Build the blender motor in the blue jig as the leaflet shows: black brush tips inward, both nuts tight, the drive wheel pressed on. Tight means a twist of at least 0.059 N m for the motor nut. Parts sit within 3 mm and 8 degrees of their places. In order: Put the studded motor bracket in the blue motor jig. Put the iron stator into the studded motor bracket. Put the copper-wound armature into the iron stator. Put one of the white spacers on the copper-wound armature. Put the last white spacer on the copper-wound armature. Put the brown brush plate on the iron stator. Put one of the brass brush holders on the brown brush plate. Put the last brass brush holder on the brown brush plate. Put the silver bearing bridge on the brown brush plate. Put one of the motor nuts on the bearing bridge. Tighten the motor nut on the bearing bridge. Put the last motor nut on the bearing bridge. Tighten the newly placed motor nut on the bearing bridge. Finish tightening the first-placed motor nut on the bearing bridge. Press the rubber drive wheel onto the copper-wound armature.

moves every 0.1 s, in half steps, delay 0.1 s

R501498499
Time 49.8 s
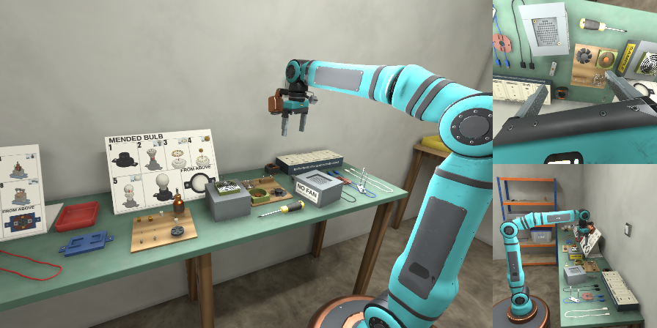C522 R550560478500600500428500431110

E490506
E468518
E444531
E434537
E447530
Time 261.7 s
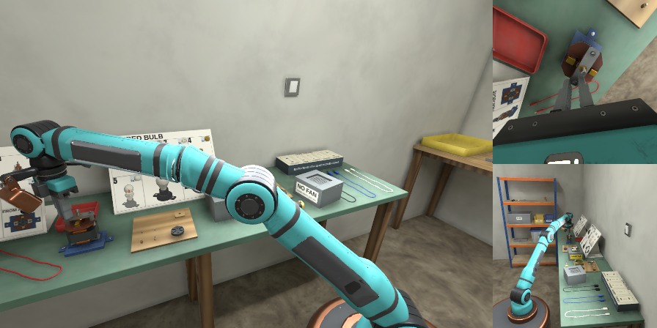C522 R372603389500600500594500467014

R502496500500338500500
R504496500500358500493
R504498501500402500500
R503498499500446500500
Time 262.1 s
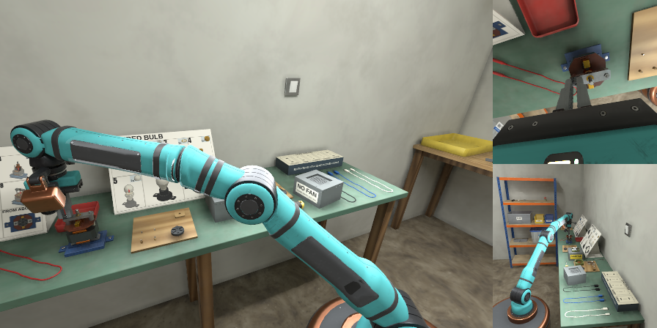C522 R372603389500600500590500544008

hold
R503498499500514500500
R503498499500562500500
R503498499500608500500
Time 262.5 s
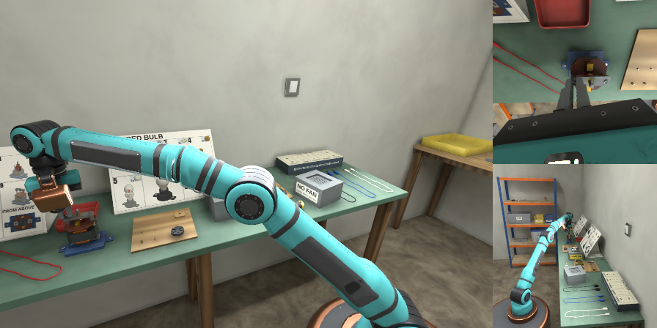C522 R372603389500600500586500551008

R503498499500640500500
R503498499500656500500
R502498500500660500500
R502498500500662500500
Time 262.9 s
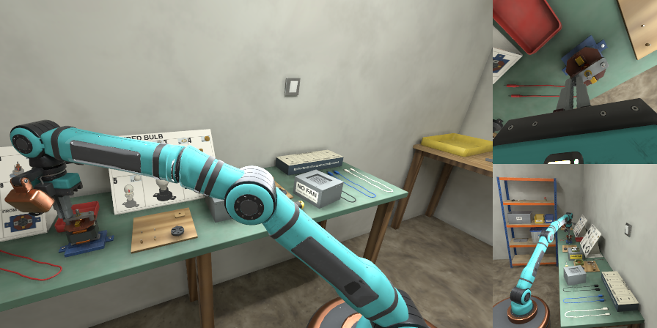C522 R372603389500600500598500480008

R502496500500662502500
R502496499501662502500
R503496500501662502500
R503496500500662500500
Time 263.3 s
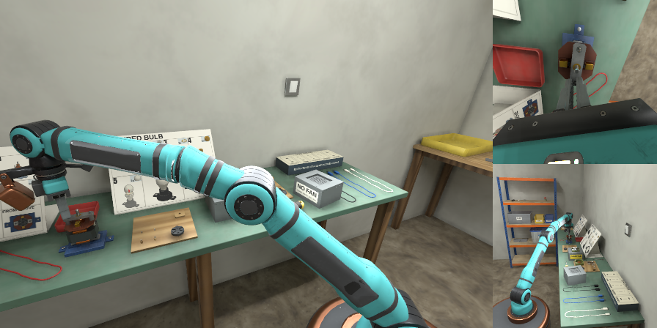C522 R372603389500600500560500420008

R503496499499664502500
R502496501499664502500
R502496500500664502500
R502496500500662500500
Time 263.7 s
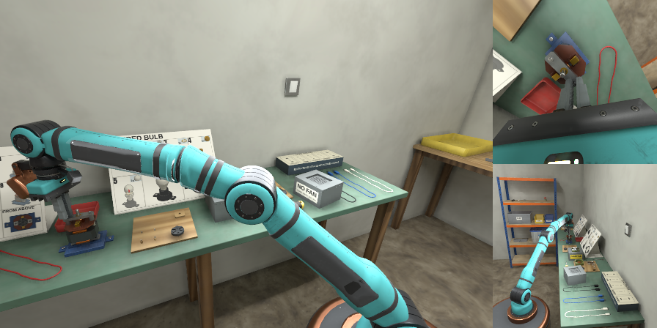C522 R372603389500600499481499402008

R502496499500662500500
R502496499500662500500
R503496500500662500500
R503496500500662500500
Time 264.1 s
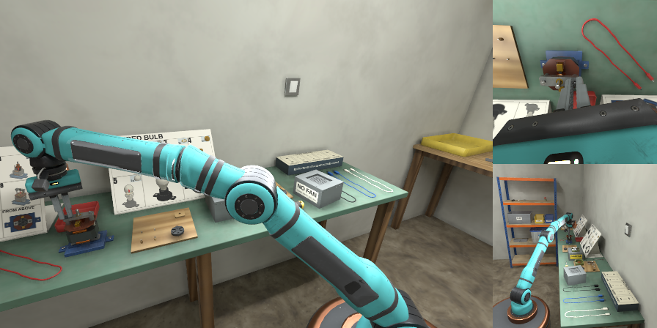C522 R372603389500600499410499457008

R503496499500662500500
R502496500500662498500
R502496500500664498500
R502496500500664500500
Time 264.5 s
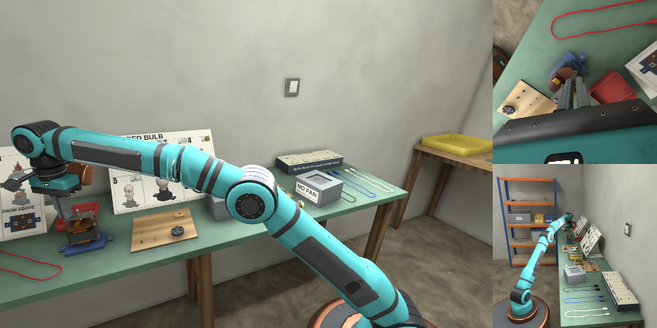C522 R372603389500600500407500537008

R502496499500664500500
R503496501500662500500
R503496500500648500500
R503496499500606500500
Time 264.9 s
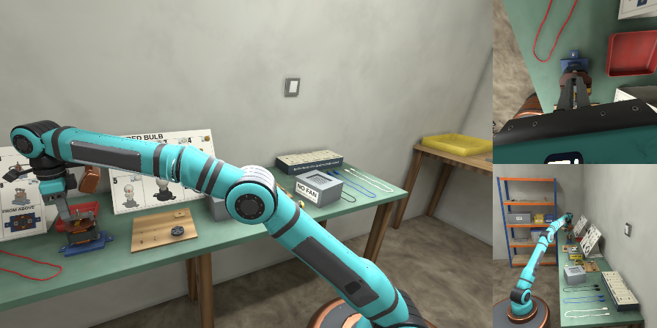C522 R372603389500600500456500590008

R503496499500562500500
hold
R502496500
hold
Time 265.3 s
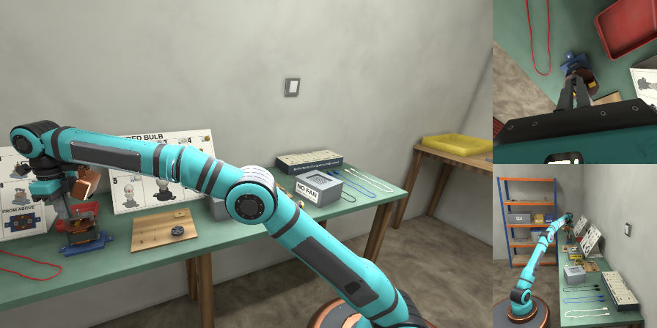C522 R372603388500600500491500600008

hold
R502496500500500500507
hold
hold
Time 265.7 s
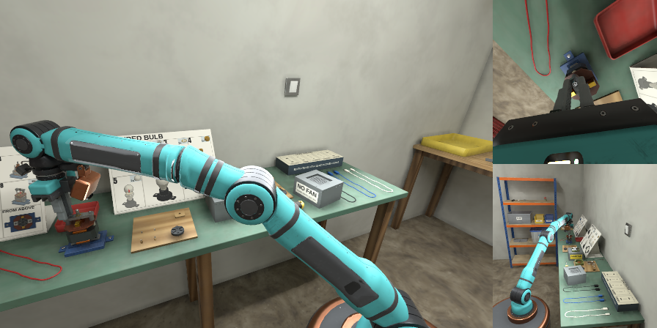C522 R372603389500600500491500600015

hold
R504496500500486502500
R504496500500444502500
R504496500500400500500
R504496501500364500500
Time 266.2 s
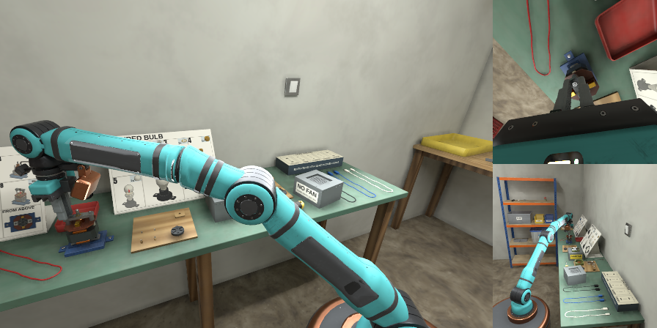C522 R372603389500600500479500598015

R502496499500348500500
R503498499500340500500
R503496500500338500500
R503496500501338502500
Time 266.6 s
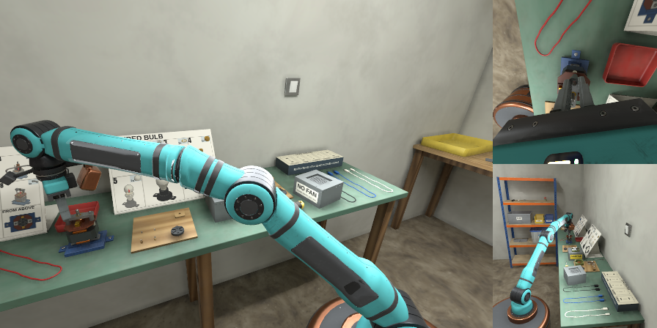C522 R372603389500600500424500565015

R504496500501338502500
R504496499501338502500
R504496500500338500500
R502498500500338500500
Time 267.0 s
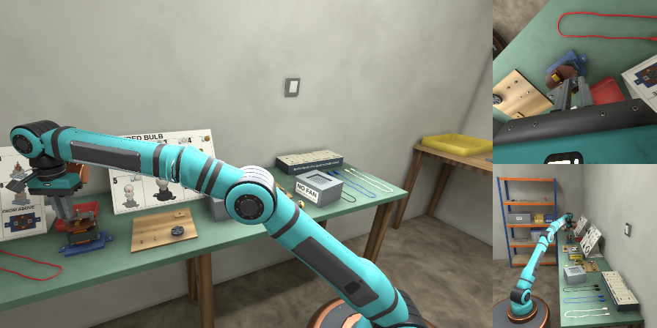C522 R372603389500600500403500478015

R502498501500338500500
R503498499499338502500
R503496500499336501500
R504496499498336501500
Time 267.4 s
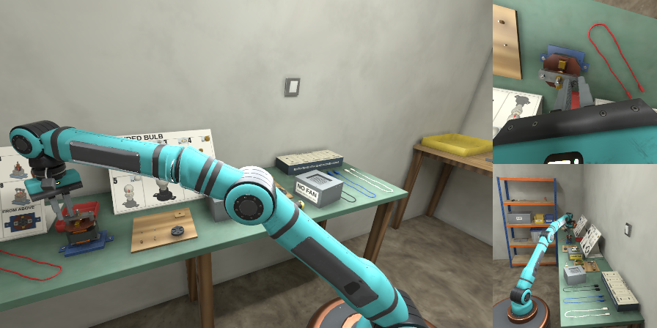C522 R372603389500600500442500419015

R504496500500336500500
R504496501500338502500
R504496500500338502500
R502496500500338502500
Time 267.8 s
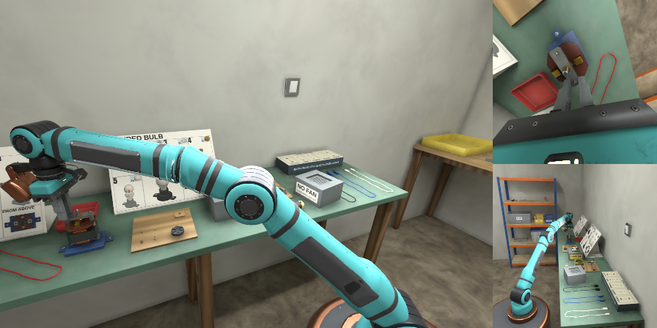C522 R372603388500600500521500402015

R503496499500338500500
R503496500500338500500
R503496500500338500500
R503496501500338500500
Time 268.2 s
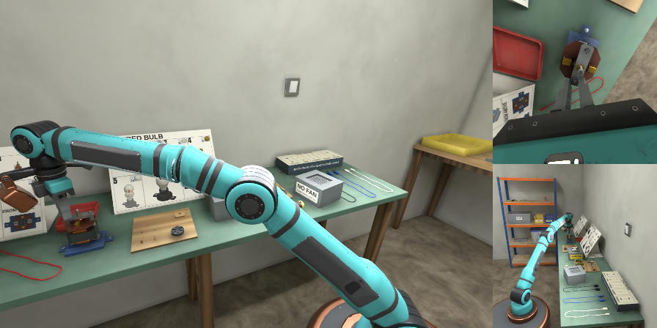C522 R372603388500600500586500450015

R503496501500338500500
R504498500500344500493
R504498500500382500500
R502498499500436500500
